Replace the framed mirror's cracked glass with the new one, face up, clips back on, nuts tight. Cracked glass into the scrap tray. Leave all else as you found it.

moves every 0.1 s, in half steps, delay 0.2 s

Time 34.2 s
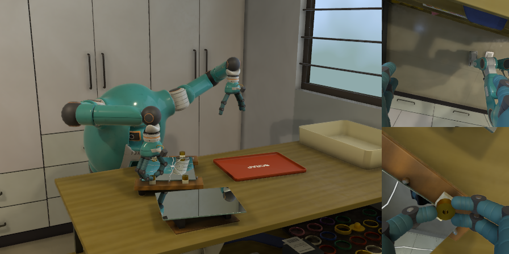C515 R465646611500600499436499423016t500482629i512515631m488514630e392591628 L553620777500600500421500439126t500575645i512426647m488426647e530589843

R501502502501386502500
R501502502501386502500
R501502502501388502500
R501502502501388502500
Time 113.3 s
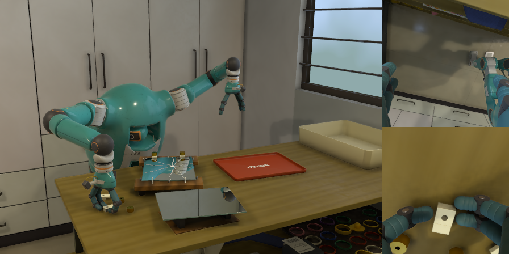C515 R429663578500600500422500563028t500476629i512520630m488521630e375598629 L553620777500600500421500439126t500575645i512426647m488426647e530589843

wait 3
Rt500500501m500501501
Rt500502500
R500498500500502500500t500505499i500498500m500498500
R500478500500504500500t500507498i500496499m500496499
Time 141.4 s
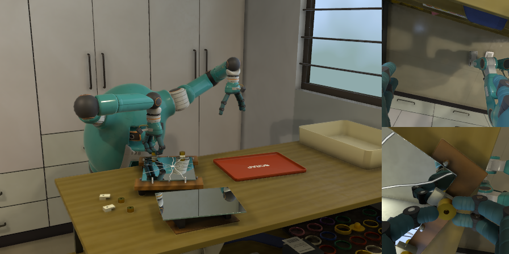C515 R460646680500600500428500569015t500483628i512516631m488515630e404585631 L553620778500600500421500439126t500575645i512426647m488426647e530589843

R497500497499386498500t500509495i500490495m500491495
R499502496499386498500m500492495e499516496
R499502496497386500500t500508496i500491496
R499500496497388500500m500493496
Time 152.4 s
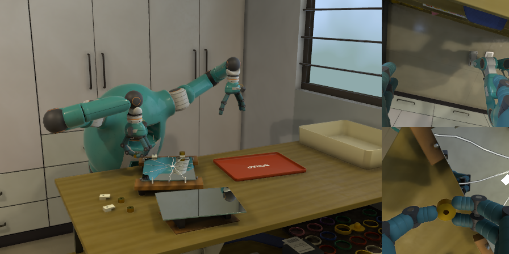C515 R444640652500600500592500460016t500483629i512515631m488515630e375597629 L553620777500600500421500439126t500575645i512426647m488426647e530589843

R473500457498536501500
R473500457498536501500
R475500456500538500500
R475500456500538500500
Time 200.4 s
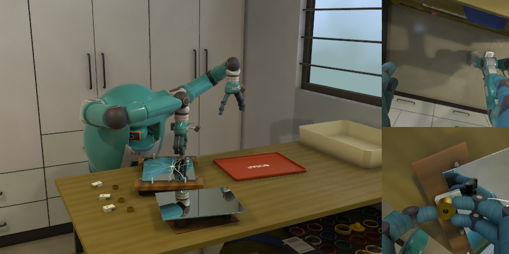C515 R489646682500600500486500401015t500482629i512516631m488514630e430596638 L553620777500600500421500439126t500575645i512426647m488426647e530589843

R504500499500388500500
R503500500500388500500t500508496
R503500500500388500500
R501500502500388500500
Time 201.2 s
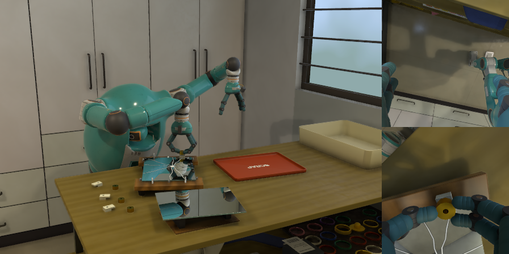C515 R490646681500600500600499495015t500482629i512516631m488514630e431601637 L553620777500600500421500439126t500575645i512426647m488426647e530589843

R500492503498476501500
R500488503
R500484503
hold
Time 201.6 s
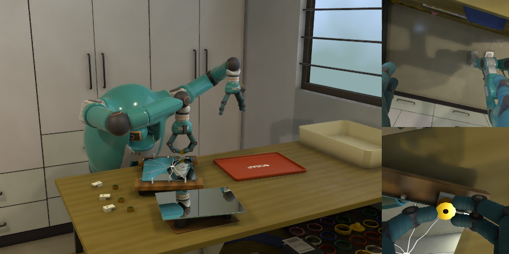C515 R490645681500600500594500534015t500482629i512516631m488514630e431602638 L553620777500600500421500439126t500575645i512426647m488426647e530589843

Rt500506497m500496498
Rt500505498i500493496m500497499
hold
hold
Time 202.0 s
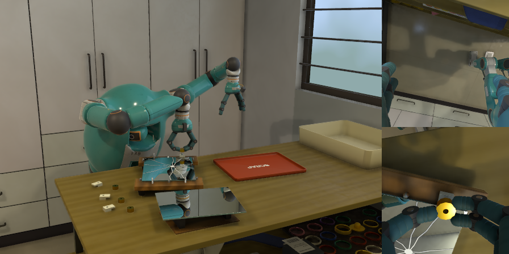C515 R490643682500600500594500534015t500482628i512516631m488514630e432601638 L553620777500600500421500439126t500575645i512426647m488426647e530589843

R505486496500506500500m500497498
R510474494500514500500e500474503
R516478491500524500500e502464506
R519492489500532500500e498464504
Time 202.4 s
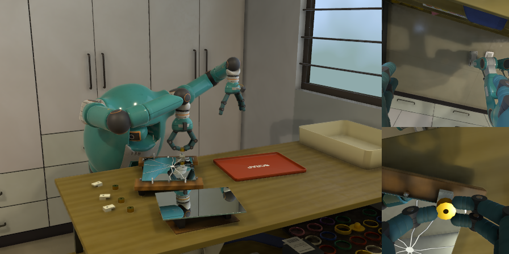C515 R491641681500600500595500531016t500482629i512516631m488514630e432601638 L553620777500600500421500439126t500575645i512426647m488426647e530589843

R522500486500536500500
R524498485499538498500
R522500486499538498500
R521500487502538499500
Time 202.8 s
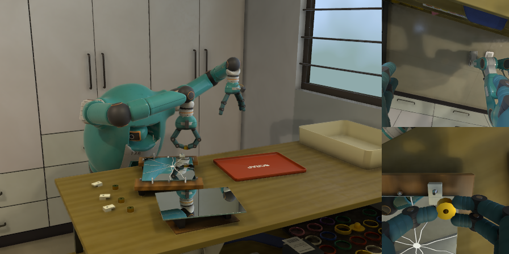C515 R495639679499600500600501508016t500482629i512516631m488514630e432594639 L553620777500600500421500439126t500575645i512426647m488426647e530589843

R521500487502536499500
R522500486500536500500
R524500488500536500500
R524500488499538498500
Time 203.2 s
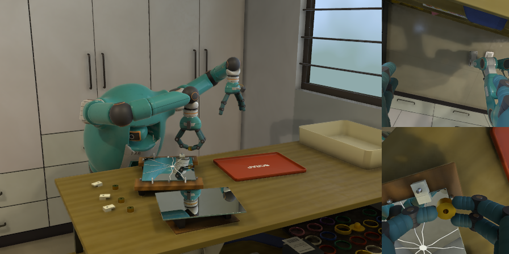C515 R500639676500600500598500480016t500482629i512516631m488514630e434594641 L553620777500600500421500439126t500575645i512426647m488426647e530589843

R522500486499538498500
R521500487500536500500
R522500486500536500500
R522498486499536498500
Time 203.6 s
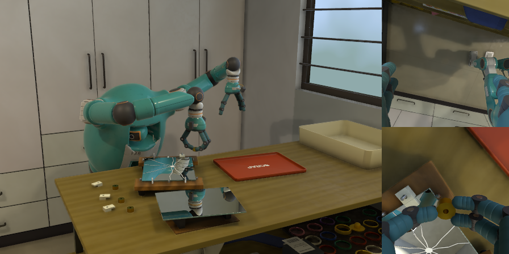C515 R505639673500600500588500453016t500482629i512516631m488514630e437593643 L553620777500600500421500439126t500575645i512426647m488426647e530589843

R524498488499538498500
R524500488500538500500
R522500486500536500500
R521500487499536498500
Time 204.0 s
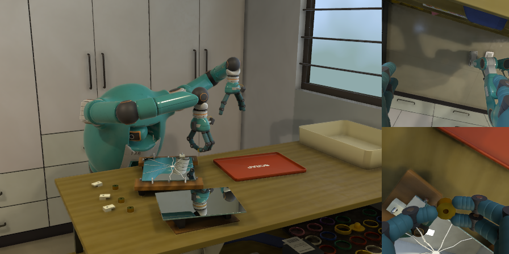C515 R510639671500600500572500431016t500482629i512516631m488514630e440593645 L553620777500600500421500439126t500575645i512426647m488426647e530589843

R521500487499536498500
R521500487500536500500
R519504489502536499500
R518510490500536497500
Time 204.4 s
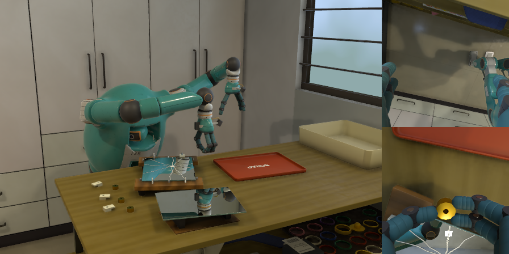C515 R514639668500600500551500414016t500482629i512516631m488514630e443592647 L553620777500600500421500439126t500575645i512426647m488426647e530589843

R516528491499536498500e508506506
R512548492500536500500
R506566495500532500500
R503574497500528500500
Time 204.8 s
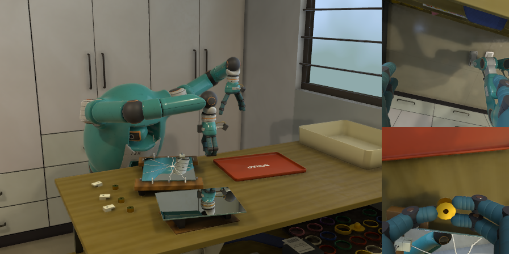C515 R518644666500600500525500403016t500482629i512516631m488514630e445593649 L553620777500600500421500439126t500575645i512426647m488426647e530589843

R500564500500522500500t500505499i500492495
R500548500500514500500
R500532500499506498500
R500520500500502500500t500504499i500494497
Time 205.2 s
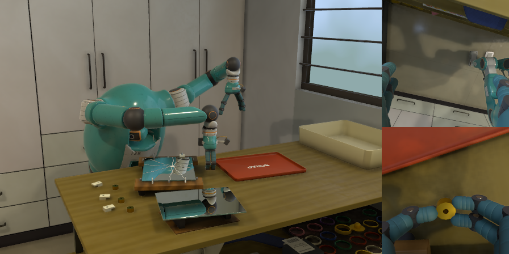C515 R519658665500600500506500400016t500482629i512516631m488514630e446600649 L553620777500600500421500439126t500575645i512426647m488426647e530589843

R498510501t500501500i500498499m500499500
Rt500499500i500501500m500501500
Rt500498500i500502500m500502500
Rt500496500i500504500m500504500
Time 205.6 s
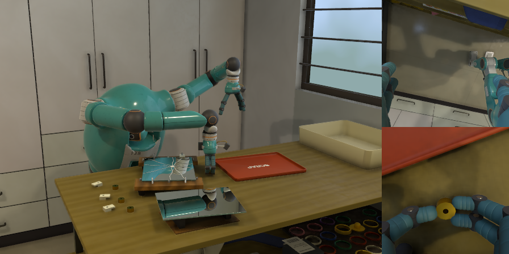C515 R519661665500600500504500400016t500482629i512516631m488514630e446603648 L553620777500600500421500439126t500575645i512426647m488426647e530589843

Rt500495500i500505500m500505500
Rt500495500i500506500m500507501
Rt500497500m500506501
hold
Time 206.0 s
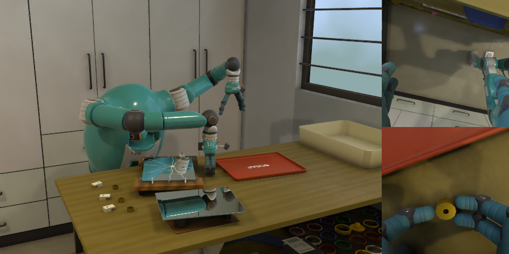C515 R519662666500600500504500400025t500477629i512521631m488518630e446603648 L553620777500600500421500439126t500575645i512426647m488426647e530589843

hold
hold
Rm500501500
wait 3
R500476500500502500500
R502448499500508500500
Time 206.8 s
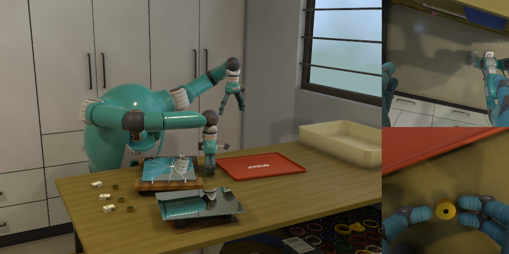C515 R519661665500600500504500400031t500475629i512524631m488523631e446603648 L553620777500600500421500439126t500575645i512426647m488426647e530589843

R502424499500520500500
R498416501502532499500
R494428505502538499500
R488448508500538500500
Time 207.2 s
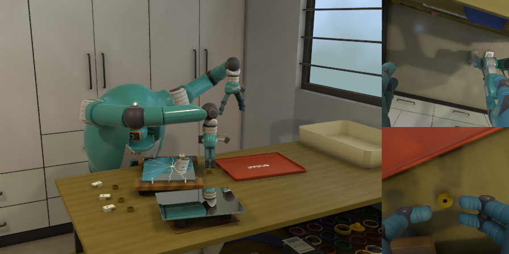C515 R519652665500600500497500400032t500475629i512524631m488523631e446598649 L553620777500600500421500439126t500575645i512426647m488426647e530589843

R484472512500538500500
R482488510500538500500
R481498511500538500500
R479500513500538500500
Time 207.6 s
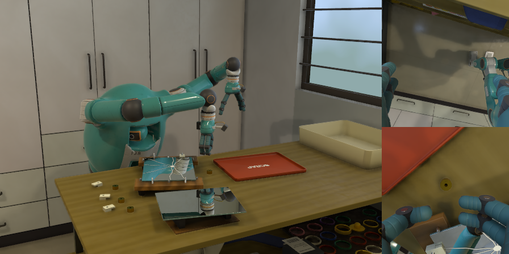C515 R516640667500600500469500405032t500475629i512524631m488523631e444591649 L553620777500600500421500439126t500575645i512426647m488426647e530589843

R477502517500538500500
R476502515500538500500
R478504514501538502500e485488492
R478502514503538500500e484490490
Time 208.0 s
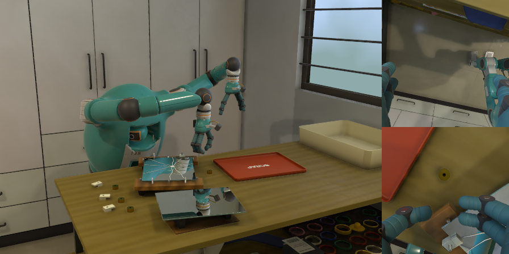C515 R512640670500600500444500417032t500475629i512524631m488523631e441590646 L553620777500600500421500439126t500575645i512426647m488426647e530589843

R478500514502536499500
R478502514500536500500
R478502514500538500500
R478502514500538500500
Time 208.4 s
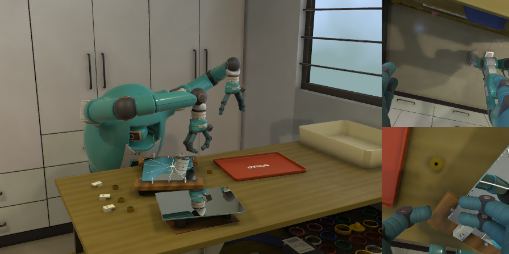C515 R507640673500600500423501436032t500475629i512524631m488523631e438589644 L553620777500600500421500439126t500575645i512426647m488426647e530589843

R478502514501538502500
R478502514501538502500
R478502514500538500500
R478502514500538500500
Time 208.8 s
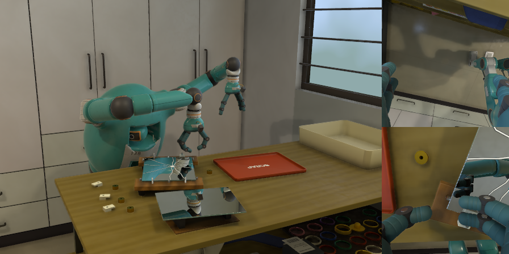C515 R502641676500600500408500460032t500475629i512524631m488523631e435588642 L553620777500600500421500439126t500575645i512426647m488426647e530589843

R476500515500538500500
R478500514500538500500
R478502514502538499500
R478502514502538499500
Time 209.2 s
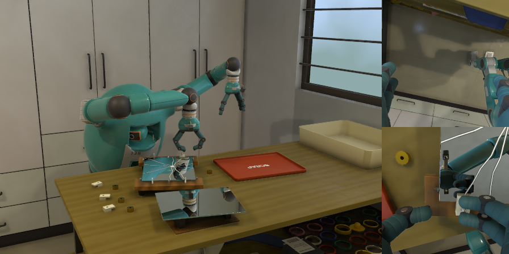C515 R497641679500600500401500488032t500475629i512524631m488523631e432586641 L553620777500600500421500439126t500575645i512426647m488426647e530589843

R478502514501538502500e487484498
R481500514501534502500e492486499
R488500510500522500500
hold
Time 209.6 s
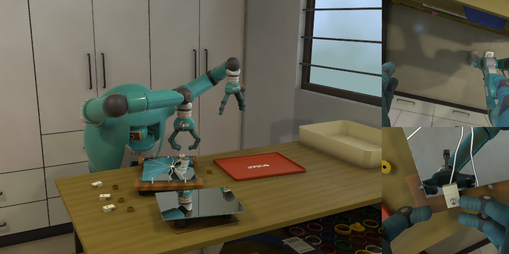C515 R492642682500600500401500516032t500475629i512524631m488523631e429584640 L553620777500600500421500439126t500575645i512426647m488426647e530589843

hold
hold
R499516498
R497530497
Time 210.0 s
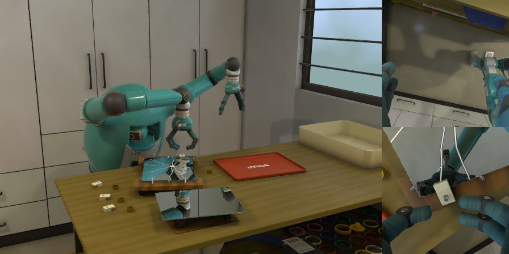C515 R490642683500600500403500526032t500475629i512524631m488523631e429584640 L553620777500600500421500439126t500575645i512426647m488426647e530588843

R499534496
R499530498
R500526500
R500522500
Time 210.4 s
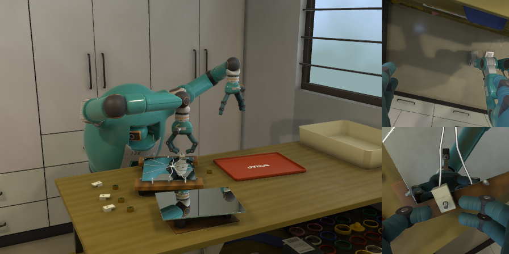C515 R490646682500600500403500526032t500475629i512524631m488523631e429586639 L553620777500600500421500439126t500575645i512426647m488426647e530588843

R500512500
hold
Rt500503502i500494499m500495500
hold
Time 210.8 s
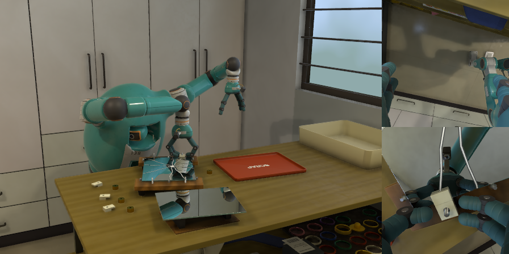C515 R490650682501600500403501526030t500476627i512524631m488523631e429588639 L553620778500600500421500439126t500575645i512426647m488426647e530588843

Rm500495500
Rt500502502i500495500m500495500
Rt500502502i500495500m500500499
Rt500498501i500499500m500499499
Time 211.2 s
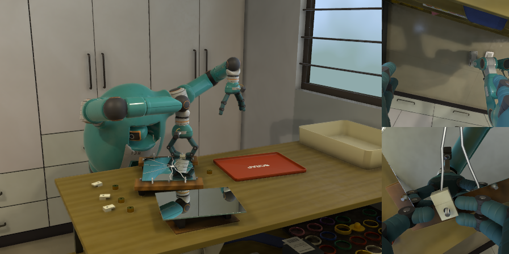C515 R491650682501600500403501526024t500478628i512519630m488520631e429588639 L553620778500600500421500439126t500575645i512426647m488426647e530588843

Rt500502500i500498498m500496498
Rt500508497i500493496m500490496
Rt500515493i500488493m500486493
Ri500488493m500487493
R500500497t500514493i500486494m500490496
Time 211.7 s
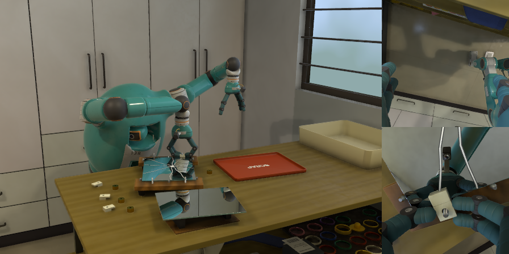C515 R490650683501600500403501526017t500481627i512516629m488515629e429588639 L553620778500600500421500439126t500575645i512426647m488426647e530588843

R500492497t500514493m500493498
R500484497500502500500t500513494i500486495m500494499
R500476497t500511495i500488495m500496500
R502472496t500507496i500489495m500500501
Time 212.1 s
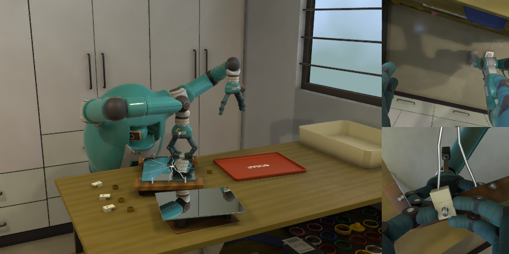C515 R490650683500600500403500525013t500483628i512516631m488509628e429588639 L553620778500600500421500439126t500575645i512426647m488426647e530588843

R502470496t500505497i500490496m500502502
R500476497t500503498i500492496m500504502
R499486496t500501499i500493497m500504502
Rt500500499i500495497m500505502
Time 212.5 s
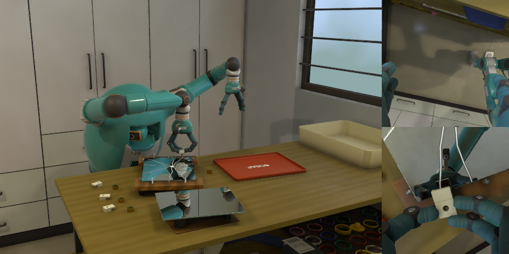C515 R490644683500600500403500526013t500484628i512517632m488510629e429586639 L553620777500600500421500439126t500575645i512426647m488426647e530588843

R500498500t500499500
Ri500496498m500502501
Rt500501500i500496498
R502498499500498500500t500503499i500495498m500498499
